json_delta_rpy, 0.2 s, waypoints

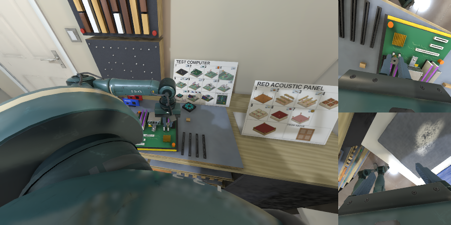R 362 -380 216, 0 0 -100, 0 -100 0, 110. L 333 325 110, 1 1 -100, -71 71 0, 19. Base. Head 46 44. Camera 86 59 547, 50 51 -70, 72 -69 0

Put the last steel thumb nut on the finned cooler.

{"left": {"position": {"x": -22.3, "y": 31.7, "z": 4.4}, "rotation": {"roll": -0.3, "pitch": 0.4, "yaw": 9.1}, "grip": 0.00}, "base": {"forward": 0.0, "left": 0.1, "turn_left": 0.0}, "head": {"pan": -0.1, "tilt": 0.0}}
